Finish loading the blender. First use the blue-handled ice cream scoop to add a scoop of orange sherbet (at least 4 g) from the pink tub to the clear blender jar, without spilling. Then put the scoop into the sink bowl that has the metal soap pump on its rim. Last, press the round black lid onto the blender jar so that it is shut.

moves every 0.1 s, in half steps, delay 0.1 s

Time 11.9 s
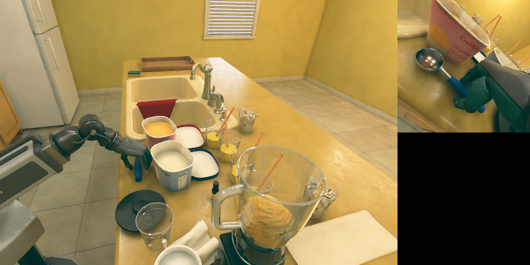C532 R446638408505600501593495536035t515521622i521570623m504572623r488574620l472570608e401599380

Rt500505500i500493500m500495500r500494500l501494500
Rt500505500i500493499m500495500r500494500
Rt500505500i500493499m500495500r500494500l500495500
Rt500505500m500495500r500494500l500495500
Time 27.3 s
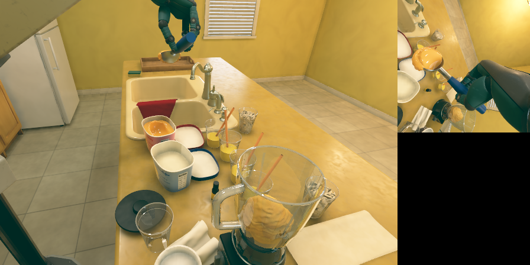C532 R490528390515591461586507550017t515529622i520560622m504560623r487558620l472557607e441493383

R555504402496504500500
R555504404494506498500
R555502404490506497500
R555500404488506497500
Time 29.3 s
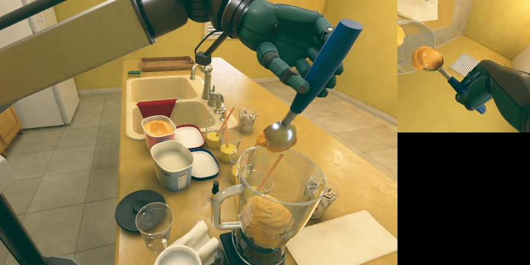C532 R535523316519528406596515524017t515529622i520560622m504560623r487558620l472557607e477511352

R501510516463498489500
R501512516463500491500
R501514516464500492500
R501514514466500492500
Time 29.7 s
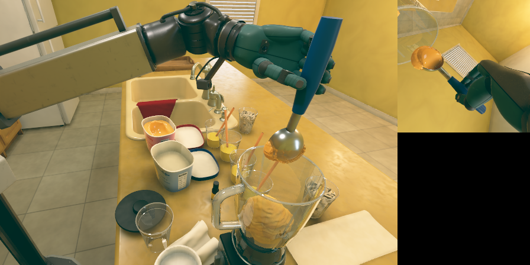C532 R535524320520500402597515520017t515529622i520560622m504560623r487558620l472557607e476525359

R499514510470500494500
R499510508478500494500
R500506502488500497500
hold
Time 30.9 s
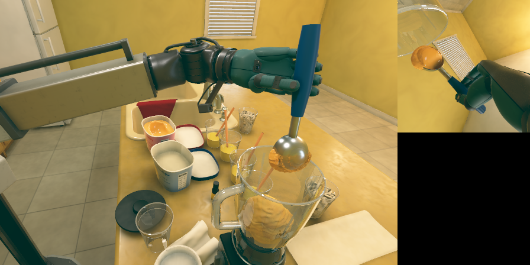C532 R536526323519476405598514516017t515529622i520560622m504560623r487558620l472557607e475537362

hold
hold
hold
hold
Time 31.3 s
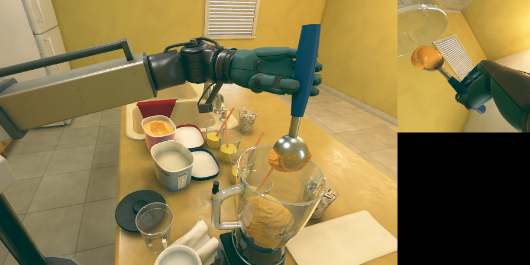C532 R536526323519476405598514516017t515529622i520560622m504560623r487558620l472557607e475537362

hold
hold
hold
hold
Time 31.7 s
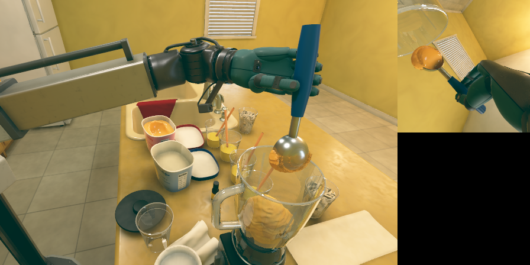C532 R536526323519476405598514516017t515529622i520560622m504560623r487558620l472557607e475537362

hold
hold
hold
hold
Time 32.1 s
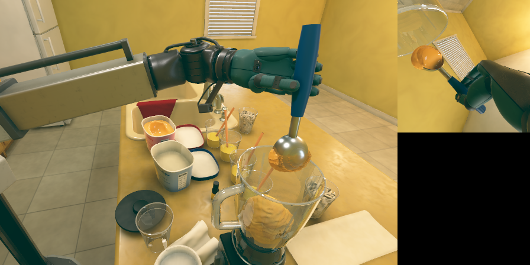C532 R536526323519476405598514516017t515529622i520560622m504560623r487558620l472557607e475537362

hold
hold
hold
hold
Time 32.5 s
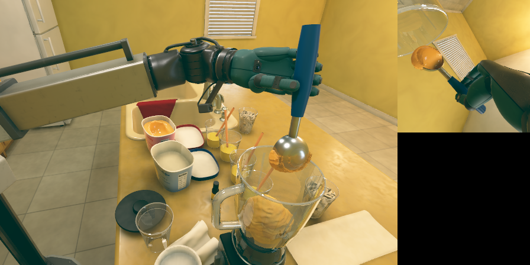C532 R536526323519476405598514516017t515529622i520560622m504560623r487558620l472557607e475537362

hold
hold
hold
hold
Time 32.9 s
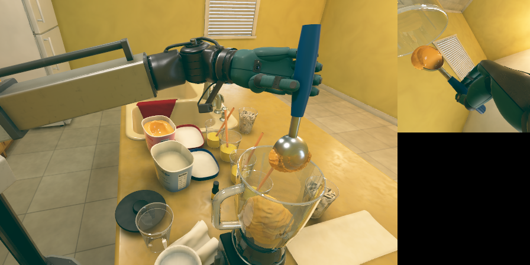C532 R536526323519476405598514516017t515529622i520560622m504560623r487558620l472557607e475537362

hold
hold
hold
R495510508492500497500
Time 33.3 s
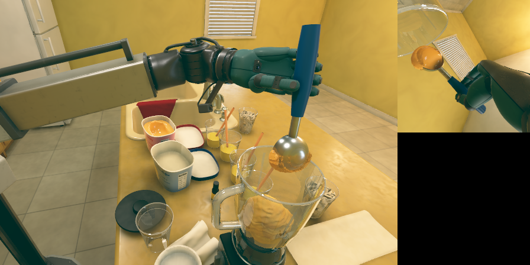C532 R536526323519476405598514516017t515529622i520560622m504560623r487558620l472557607e475537362

R493522522484500495500i501482494r501495498
R489536537474498494500
R489546545468498492500
R487554549464500492500i498485495m500491496r500494498
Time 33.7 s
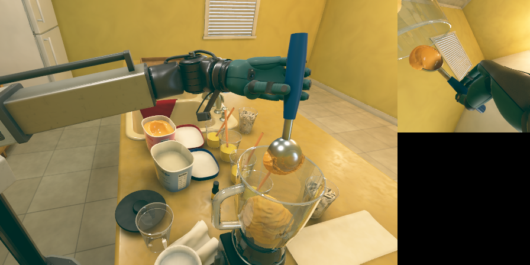C532 R534530328519465408598513515017t515529622i522560622m504560623r488559620l472557607e474546365

R487554547464500492500
R487548543472500492500
R489538537482500495500
R492524530490500497500
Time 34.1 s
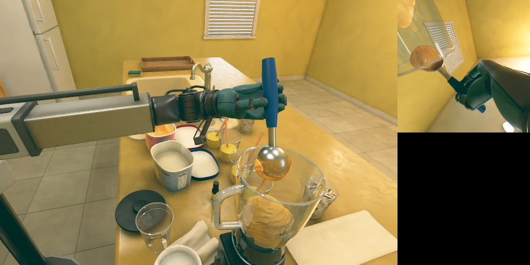C532 R532541340517443419599510513017t515529622i521560622m504560623r487559620l472557607e472565371

R494516524
R495510520
R495506520
R497498516
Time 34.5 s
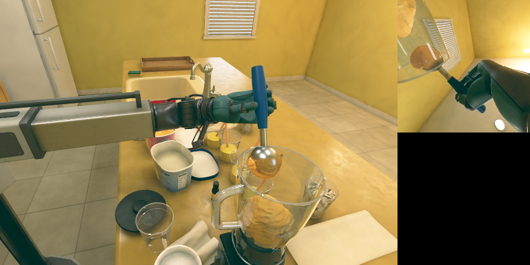C532 R530545346516439422599510513017t515529622i521560622m504560623r487559620l472557607e471571376

R497490510
R497484508i499483494
R497482508
R497484508
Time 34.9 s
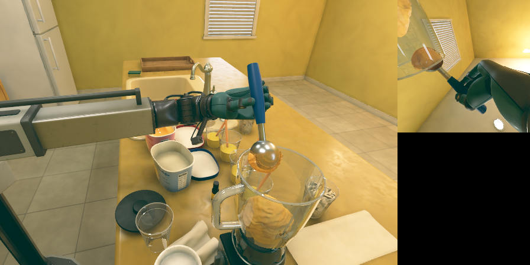C532 R529544349516439422599510513017t515529622i521561622m504560623r487558620l472557607e470570379

R497484508
R497484510
R497484510t502534483i500480494
R497486510
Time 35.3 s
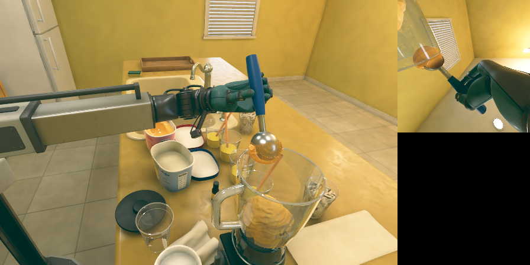C532 R529540352516439422599510512017t516530622i520562623m504561623r487558620l472557607e470567381

R497488510
R497488510i498483494
R497486510
R498486506504500500500
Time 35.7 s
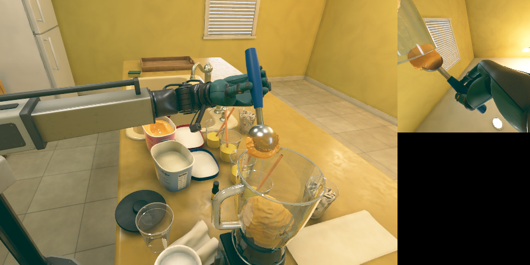C532 R528538355516440422599510513017t516529622i522561623m504561623r487558620l472557607e469565383

R498486500508500503500
R501484490518500505500i500481494
R505482480526500506500
R508480470534500506500
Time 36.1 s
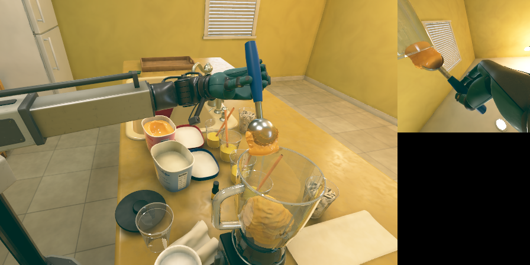C532 R528535355517445418599511513017t516529622i521561623m504561623r487558620l472557607e469559385

R508480466537502509500i498483495
R508480464539502511500
R509482463539500509500
R509486461537500509500
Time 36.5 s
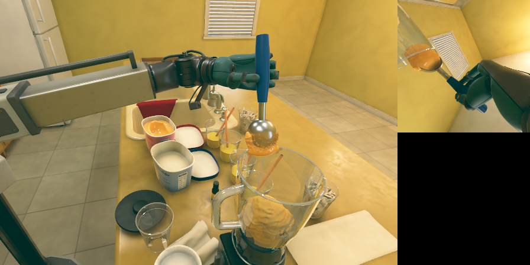C532 R530532348519469407598513515017t516529622i523561623m504561623r487558620l472557607e470546383

R509490463537500509500
R509492463539500509500
R509494461539500509500
R509496461539500509500
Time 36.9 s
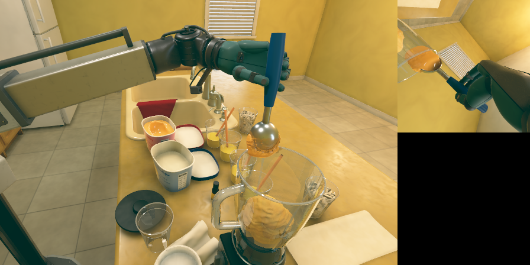C532 R531531342520493402597513519017t516529622i523561623m504560623r487558620l472557607e472532376

R509500461539500509500
R509502461539500511500
R509502461539500509500
R509506463539500509500
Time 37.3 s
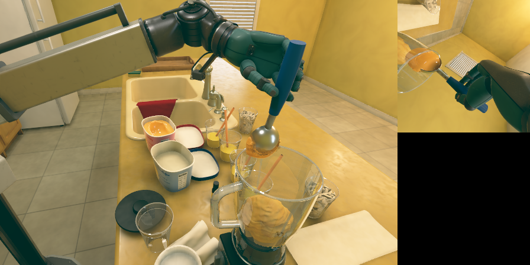C532 R533532334519522404596514523017t516529622i523561623m504560623r487558620l472557607e475520366

R507508462539500509500
R506510464539500509500
R508512464539500509500
R508514464539500509500
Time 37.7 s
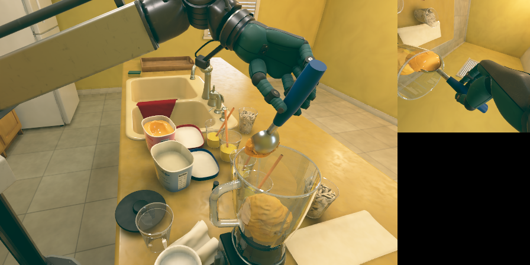C532 R535535326517549415596513527017t516529622i523561623m504560623r487558620l472557607e478512354

R506518466539500509500
R506520470539500511500
R506520472537500509500i497482494r501493498l501499500
R504512474534500506500
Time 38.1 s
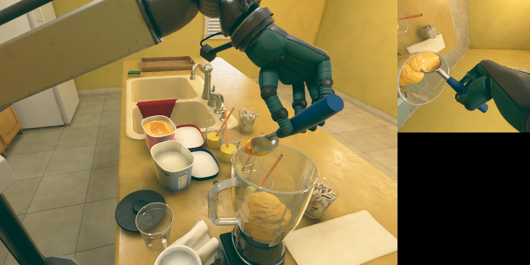C532 R536540320513575435595511531017t516529622i523561623m504560623r487558620l472557608e482507339

R502502478530502506500
R501492484526502502500
R499484480524502500500
R498478468524502496500
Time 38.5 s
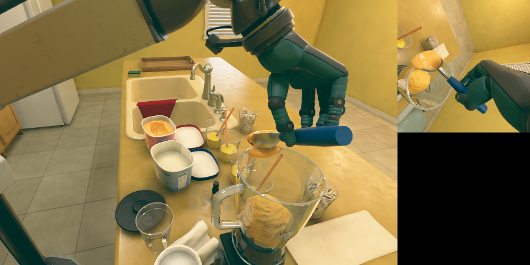C532 R537542316510588453594507532017t516530622i521562623m504561623r487558620l473556607e484505328

R501478456524504494500
R501484456521504493500
R502488464515502493500
R501492480i499480493r501492497
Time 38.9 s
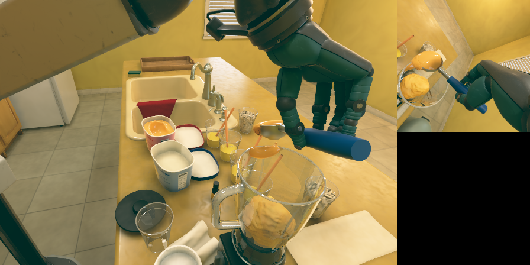C532 R537538311512594467595499531017t516530622i521562623m504561623r487558620l473556607e483501315

hold
R498498498
hold
hold
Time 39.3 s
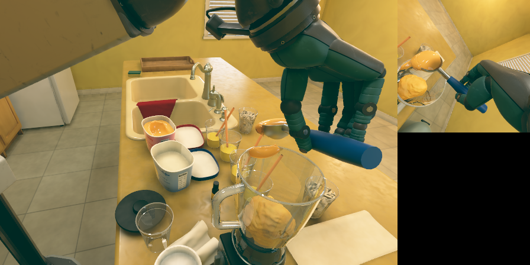C532 R537537308514595471595495530017t516529622i523561623m504561623r487558620l473556607e482501312

R500498496502500500500
hold
hold
hold
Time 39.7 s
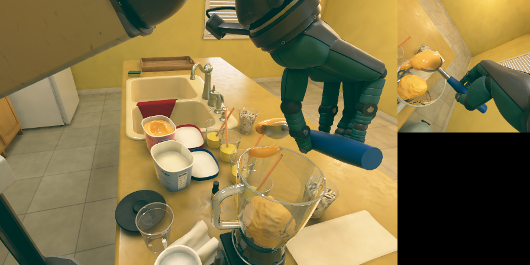C532 R537537307514595471595495530017t516529622i523561623m504561623r487558620l473556607e482501312

hold
hold
hold
hold
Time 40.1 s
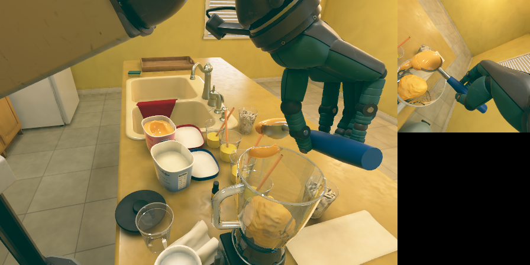C532 R537537307514595471595495530017t516529622i523561623m504561623r487558620l473556607e482501312

hold
hold
Rt501534484r502491497
hold
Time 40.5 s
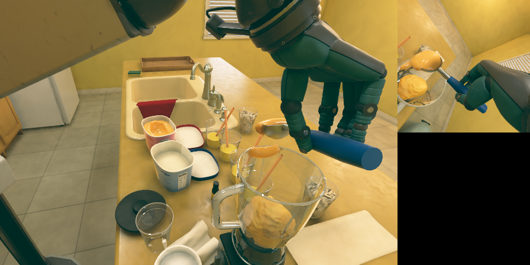C532 R537537307514595471595495530017t516529622i523561623m504561623r487558620l473556607e482501312

hold
hold
R502498498492498499500
R506496500484494497500
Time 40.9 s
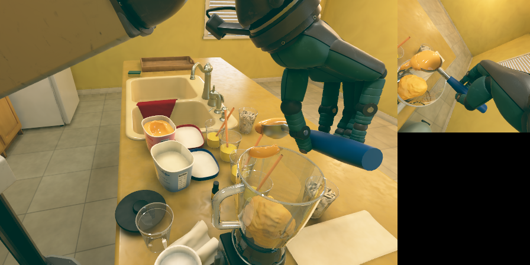C532 R537537307514595471595495530017t516529622i523561623m504560623r488558620l473556607e482501312

R512494503476490494500
R514492505472486494500
R516492507468484494500
R514496507464484494500
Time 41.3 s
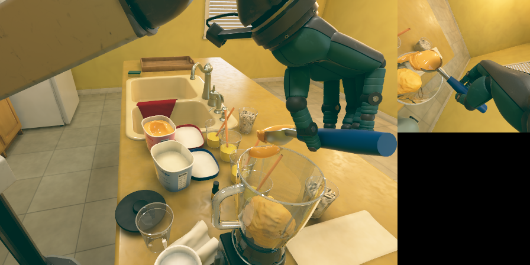C532 R540536308519588457593498537017t516529622i523561623m504560623r488558620l473556607e483502317

R513498511464486494500
R511500513466486492500
R509504513467484490500
R507510517467484488500
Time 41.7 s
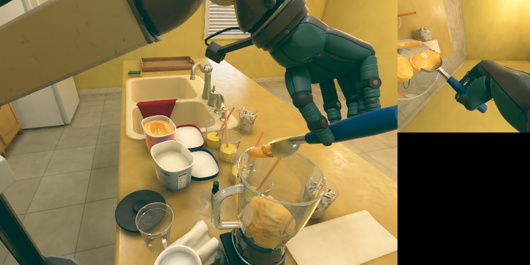C532 R543535309527576441589504546017t516529622i523561623m504560623r488558620l473556607e483505325

R505514518469484484500
R503520520469482484500
R499522518471484484500
R497522516473486484500
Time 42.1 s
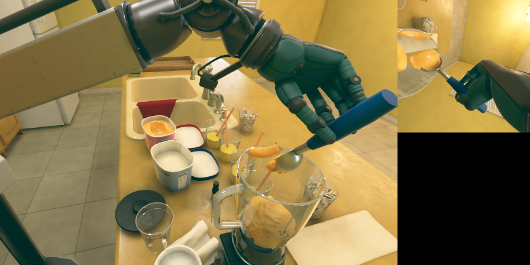C532 R545538313544553428582508556017t516529622i523561623m504560623r488558620l473556607e479515332

R497518514479488487500
R499514510485490491500
R500508504492494495500
hold
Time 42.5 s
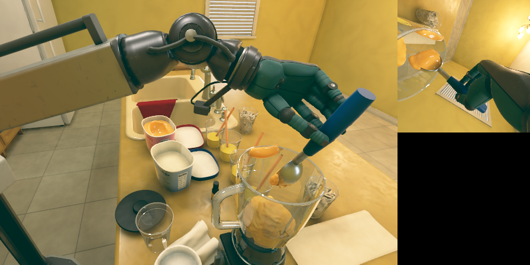C532 R545541317554537425578510561017t516529622i523561623m504560623r488558620l473556607e474525335

hold
hold
hold
hold
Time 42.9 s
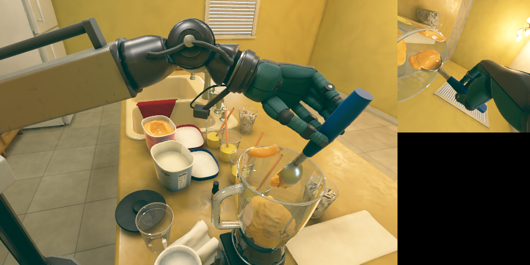C532 R545542317556535425577511562017t516529622i523561623m504560623r488558620l473556607e473526335

hold
hold
Rt502534484i497480493r500490496
hold
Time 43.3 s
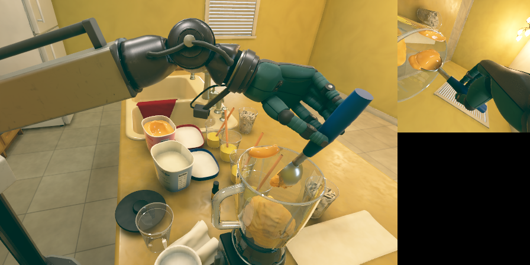C532 R545542317556535425577511562017t516529622i523561622m504560623r488558620l473556607e473526335

hold
hold
hold
hold
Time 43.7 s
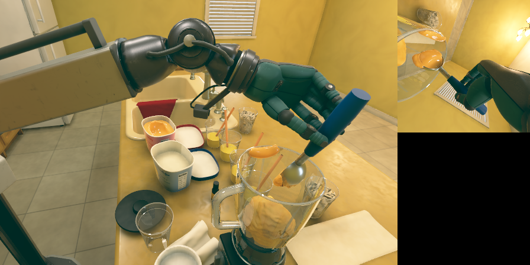C532 R545542317556535425577511562017t516529622i521562623m504560623r487557620l473556607e473526335

hold
hold
hold
hold
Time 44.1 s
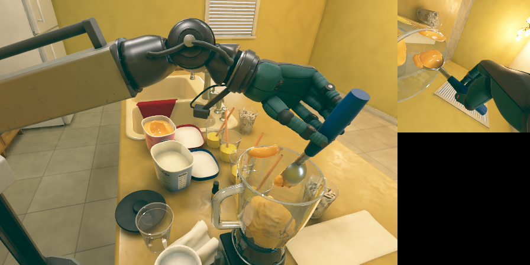C532 R545542317556535425577511562017t516529622i521562623m504560623r487557620l473556607e473526335

hold
hold
Rt500534484m501492497
hold
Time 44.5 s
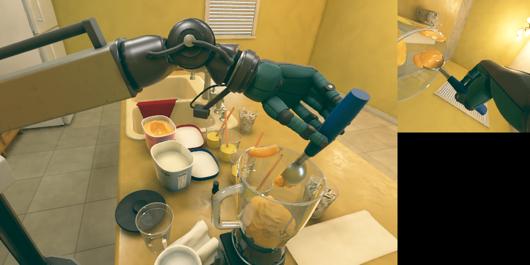C532 R545542317556535425577511562017t516529622i521562623m504560623r487556620l473556607e473526335

hold
hold
hold
hold
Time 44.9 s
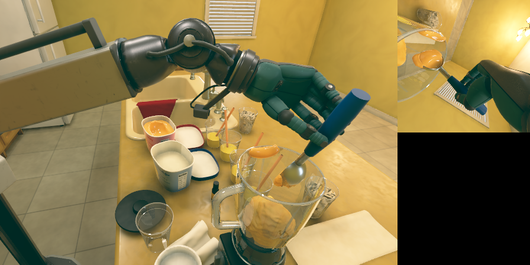C532 R545542317556535425577511562017t516529622i521562623m504560623r487557620l473556607e473526335

hold
Rt499534484r502491496
hold
hold
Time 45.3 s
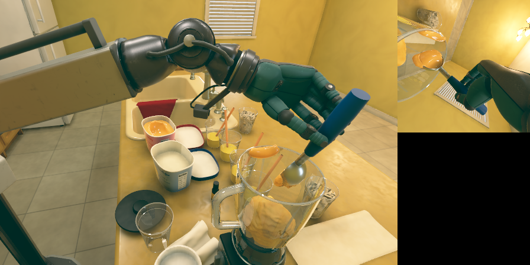C532 R545542317556535425577511562017t516529622i521562623m504560623r487557620l473556607e473526335

hold
Rr501492497
hold
hold
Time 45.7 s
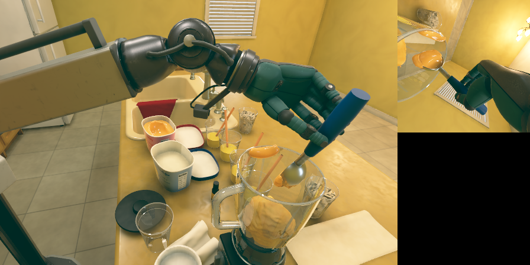C532 R545542317556535425577511562017t516529622i521561623m504560623r488557620l473556607e473526335

hold
hold
hold
hold
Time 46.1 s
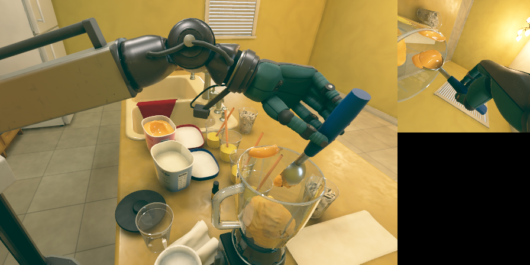C532 R545542317556535425577511562017t516529622i521561623m504560623r488557620l473556607e473526335

hold
hold
Rt498533484
hold
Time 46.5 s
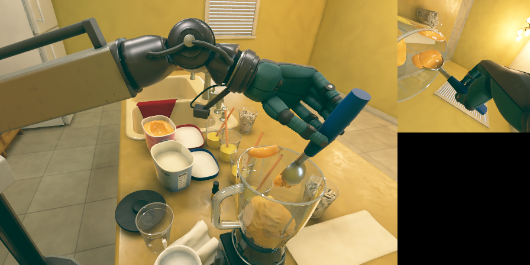C532 R545542317556535425577511562017t516529622i521561623m504560623r488557620l473556607e473526335

hold
hold
hold
hold
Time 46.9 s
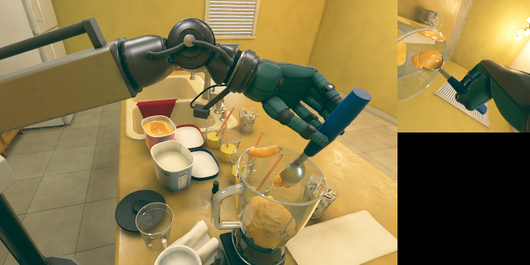C532 R545542317556535425577511562017t516529622i521561622m504560623r488557620l473556607e473526335

hold
hold
hold
hold
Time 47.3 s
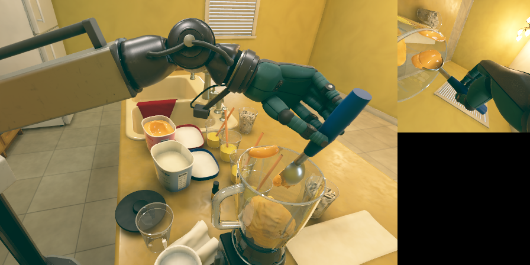C532 R545542317556535425577511562017t516529622i521561622m504560623r488557620l473556607e473526335

hold
hold
hold
R510498503500500502500
